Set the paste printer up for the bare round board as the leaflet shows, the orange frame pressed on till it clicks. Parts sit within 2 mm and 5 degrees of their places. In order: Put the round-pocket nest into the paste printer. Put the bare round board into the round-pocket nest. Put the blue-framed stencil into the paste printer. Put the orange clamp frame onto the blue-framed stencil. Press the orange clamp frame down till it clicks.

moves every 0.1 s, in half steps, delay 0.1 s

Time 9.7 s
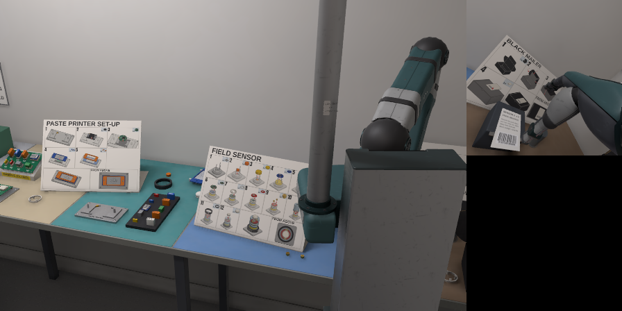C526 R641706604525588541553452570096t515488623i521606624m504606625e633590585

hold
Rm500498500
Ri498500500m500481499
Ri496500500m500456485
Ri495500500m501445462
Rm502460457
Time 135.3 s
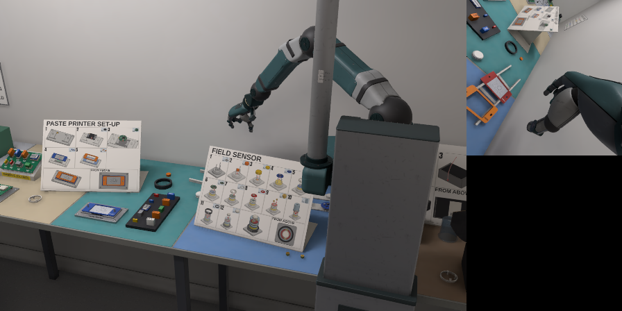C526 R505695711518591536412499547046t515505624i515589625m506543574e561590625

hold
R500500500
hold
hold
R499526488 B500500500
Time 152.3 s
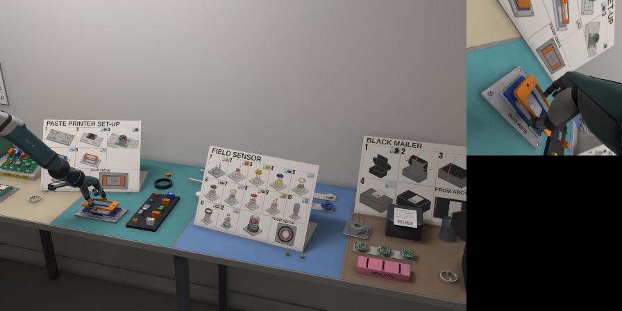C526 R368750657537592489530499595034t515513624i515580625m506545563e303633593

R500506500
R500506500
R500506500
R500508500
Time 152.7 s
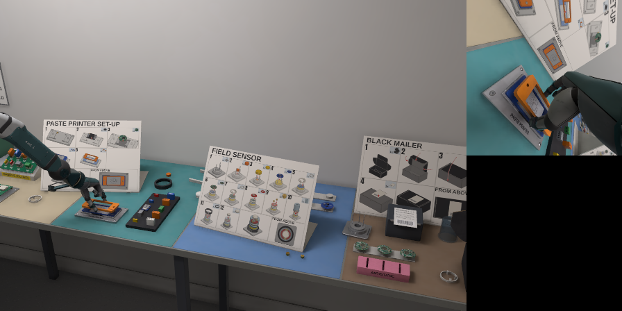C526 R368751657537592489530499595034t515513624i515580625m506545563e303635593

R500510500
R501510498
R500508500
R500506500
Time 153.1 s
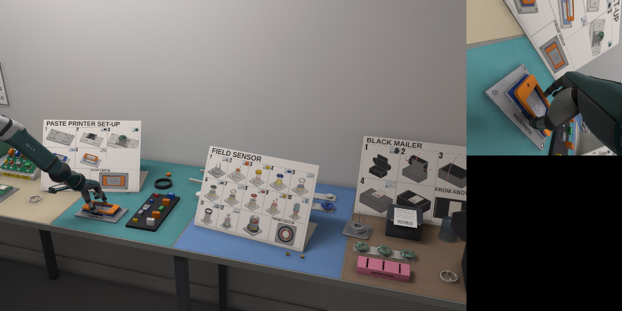C526 R368753657537592489530499595034t515513624i515580625m506545563e303637593

hold
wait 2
Rt501512499i501488499
Rt501500500i500499500
Rt500498500i500502500
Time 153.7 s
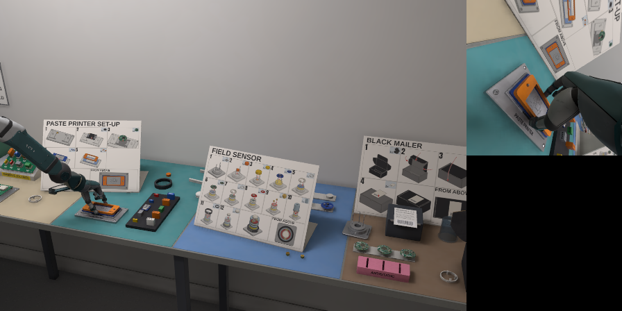C526 R368754657537592489530499595034t515513624i515580625m506545563e303638593

Rt500496500i500504500
Rt500496500i500504500
hold
Rt500499500i500501500m500499505
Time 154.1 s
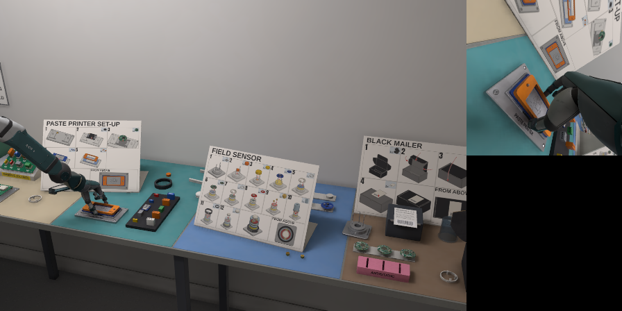C526 R368754657537592489530499595040t515509624i515584625m506545563e303638593

Rm500498507
R500498500m500498507
R500492500m500500506
R500488500m500501504
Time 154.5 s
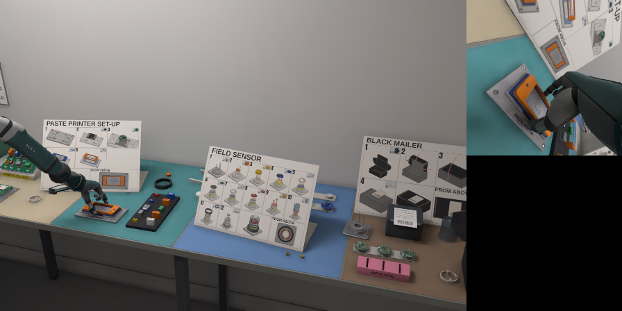C526 R368753657537592489530499595041t515508624i515585625m506543570e303637593

R500488500m500501503
R500492500
hold
hold
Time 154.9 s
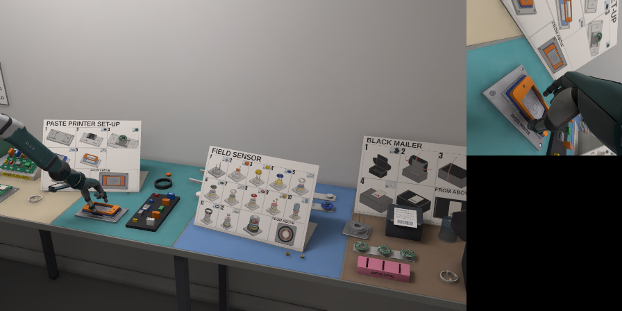C526 R368752657537592489530499595042t515508624i515585625m506544574e303635593

Rt500506500i500494500
Rt500512500i500488500
Rt500511500i500488500
Rt500509500i500495500
Rt500498500
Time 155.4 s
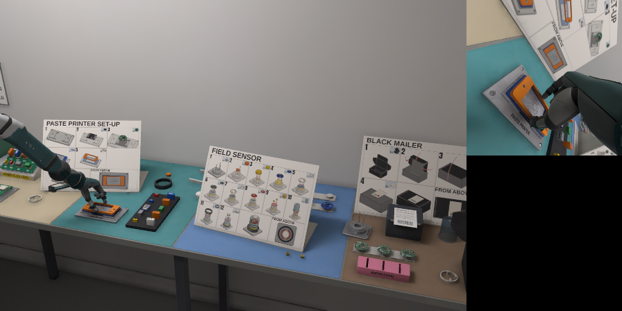C526 R368751657537592489530499595029t515516625i515576625m506544574e303635593

Rt501508499i501489498m500500499
Rt502518496i503479495m500500497
Rt503526494i504473492
Rm500500497
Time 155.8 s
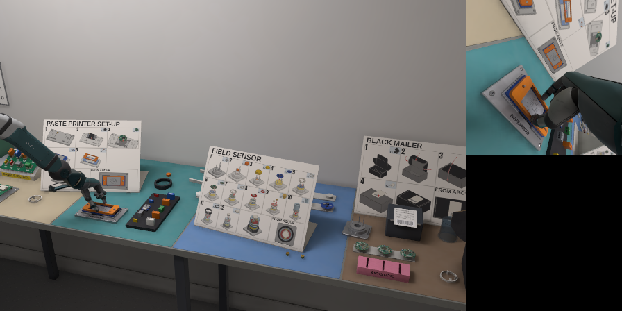C526 R368751657537592489530499595024t515519624i515573625m506544572e303635593

Rt502524494m500500497
Rt502523494m500500497
Rt502522494i503475493m500500497
Rt501521495i502476494m500500497
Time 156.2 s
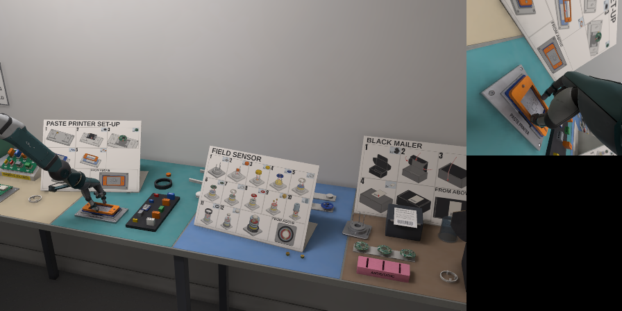C526 R368751657537592489530499595024t515520624i516573625m506544568e303635593

R498508499t501519495i502477494m500500497
R498512499t501518496i502478494m500500497
R499518497t502516496i503481495
R499522497t502514497i502484496m500501498
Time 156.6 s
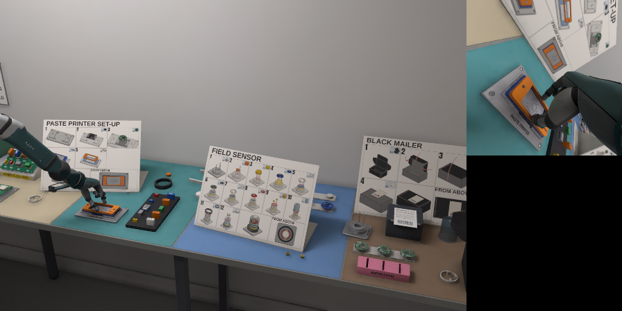C526 R368751657538592490530498595024t514519624i515572625m506544564e303636593

R499528497t502513498i502485497
R499530497t502516497i502482496
R497532496t503520496i503479494
Rt503521496
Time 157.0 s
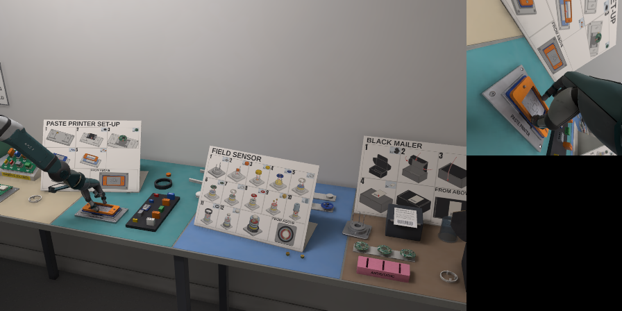C526 R368752658538592490530498595025t513518624i514572625m506545563e303637593

R500532496
R500530496t504522496i504477494
R500524496t503523495
R500516496t503524495i504476493
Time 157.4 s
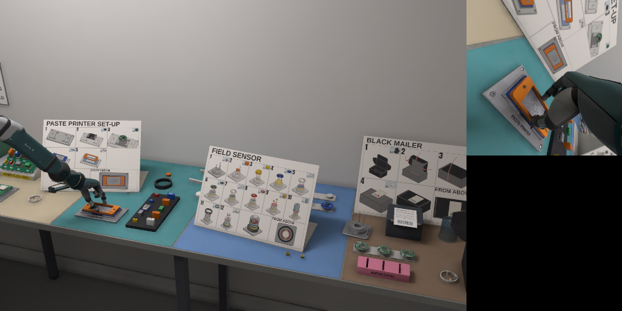C526 R368752658538592490530498595025t513518624i514572625m506545563e303637593

R500508496
R499502497t503523495
R499498497
R500496496t503521495i504477494
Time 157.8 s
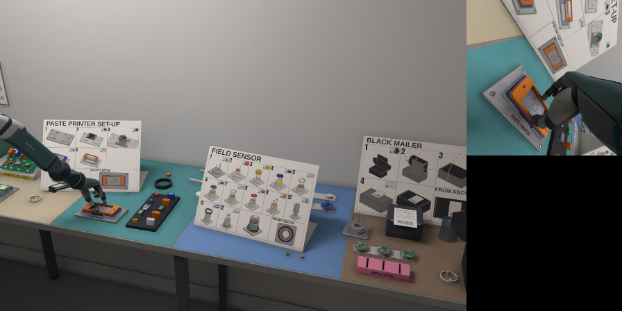C526 R368752658537592489530499595025t514519624i515573625m506545563e303635593

R500496496t503520496i503478494
Rt502518496i502478494
Rt502517497i502479495
R499496497t502515497i502480495
R499498497t502514497i502482496
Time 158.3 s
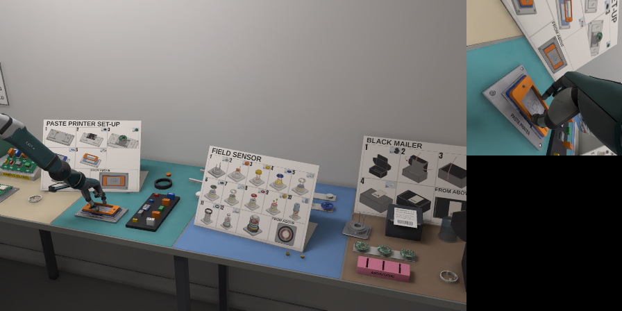C526 R368752657537592489530499595024t515520624i515574626m506545563e303635593

R499506497t502512497i502483496
R499514497
R499522497t502512498i502484496
R499528497t502516497i502480495
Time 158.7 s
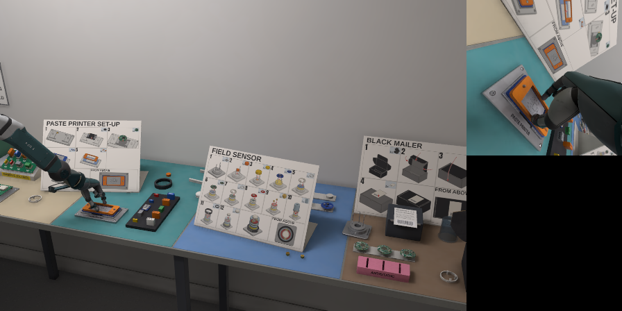C526 R368752657538592490530498595025t514519624i515573625m506545563e303636593

R499534497t503521496i503477494
R499538497t504524495i504475493
R500540496t504524495
R499542497t504523495i504476493
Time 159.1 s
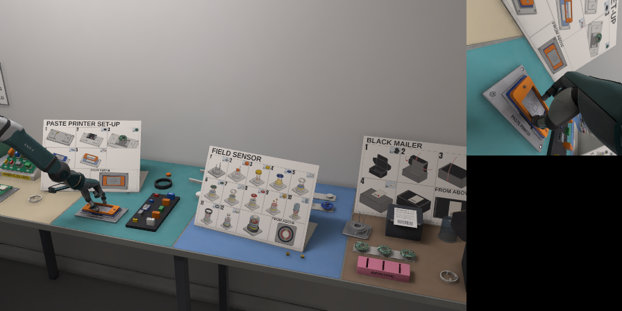C526 R368752658538592490530498595025t513518624i514572625m506545563e303638593

R500542496
hold
R498532495
R498522495
R500512496t504524495i504475493
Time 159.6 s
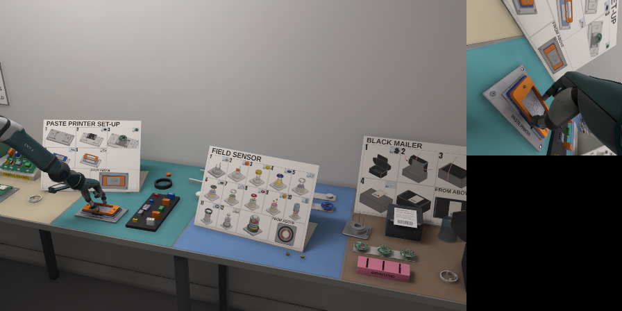C526 R368752658538592490530498595025t513518624i514572625m506545563e303637593

R500502496
R500498496
R500496496t503522495i504475493
R500496496t503519496i503477494
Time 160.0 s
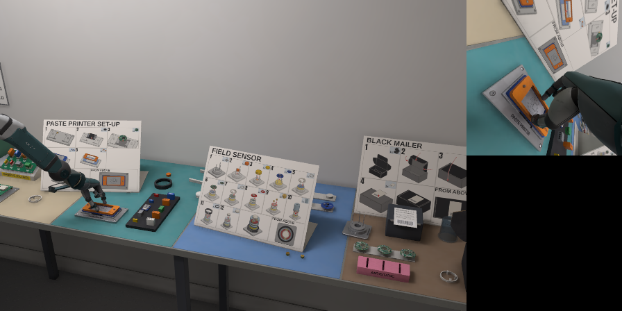C526 R368752657537592489530499595024t514520624i515573625m506545563e303635593

Rt503517497i503479495
Rt502515497i502480495
Rt502513497i502482495
Rt502512497i502483496
Rt501504500i501492499m500500502
Rt501489501i500509501m500499507
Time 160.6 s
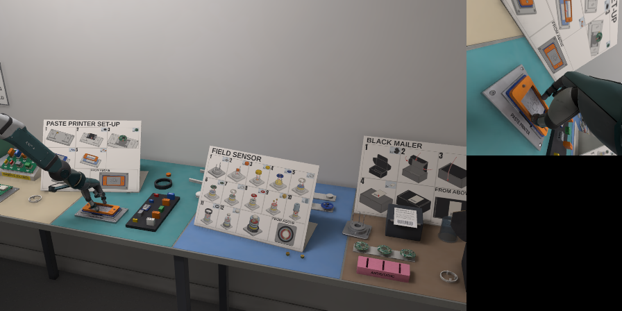C526 R368752657537592489530499595024t514520624i515574626m506545563e303635593

Rt501478501i500521500m500499507
Rt501478500i500524499m500500506
Rt500486499m500500506
Ri500505499m500500504
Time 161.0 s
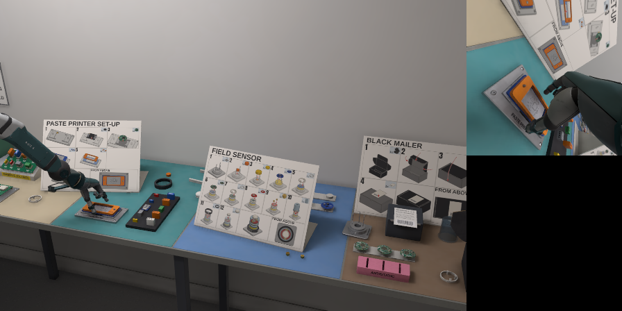C526 R368751657537592489530499595056t515499625i515597625m506544572e303635593

R500498500i500499500
R500496500i500499500
R500482500
R500464500
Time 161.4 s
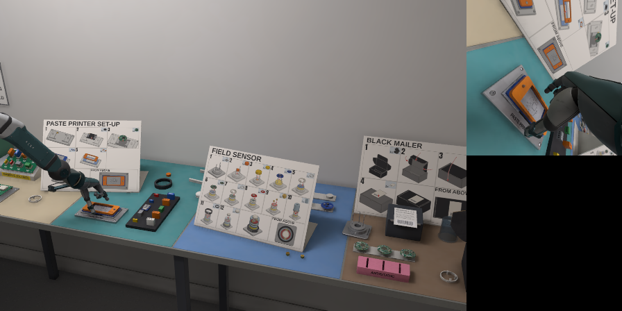C526 R368750657537592489530499595058t515497624i515596625m506544574e303633593

R498440499
R496422495
R489410487
R479410475
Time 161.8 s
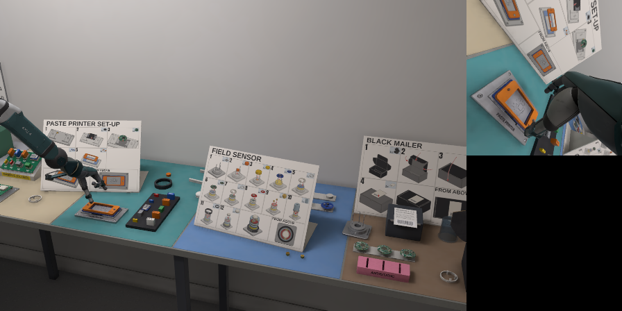C526 R367734656537592490530499595058t515497624i515597625m506544574e303616593

R465426460
R454446450
R458468452
R470488463
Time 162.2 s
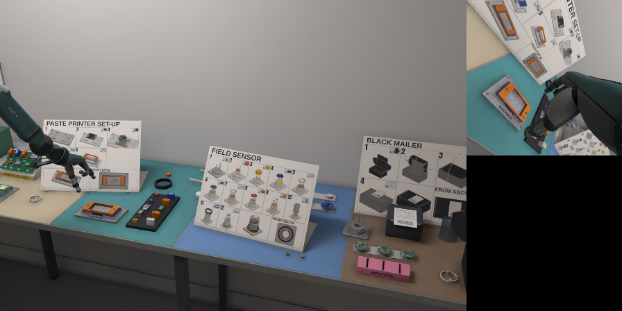C526 R358721647538592490530498595058t515497624i515597625m506544574e299598589

R484498480
hold
hold
hold
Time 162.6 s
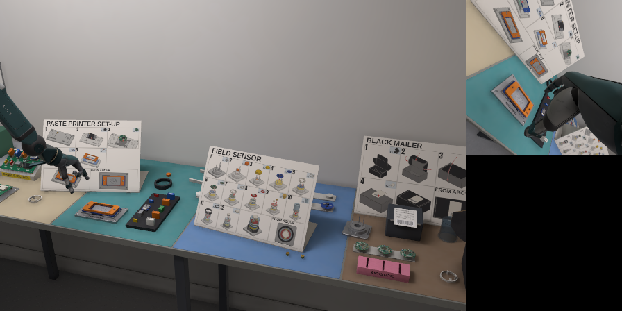C526 R356721645537592489530499595058t515497624i515597625m506544574e299596589

hold
hold
hold
hold
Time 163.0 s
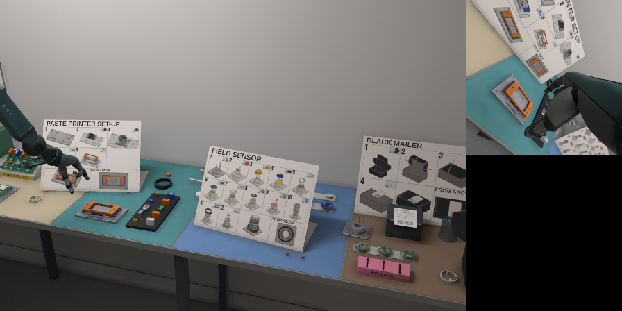C526 R356721645537592489530499595058t515497624i515597625m506544574e299596589

hold
hold
hold
hold
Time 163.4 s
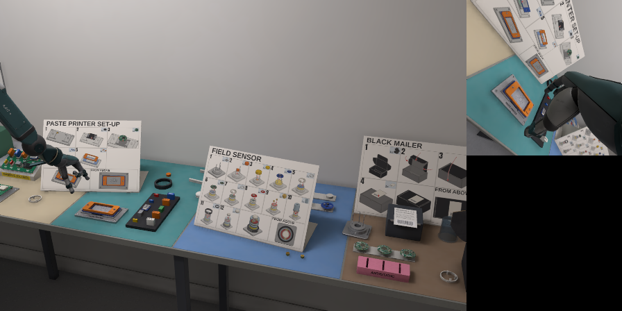C526 R356721645537592489530499595058t515497624i515597625m506544574e299596589

done
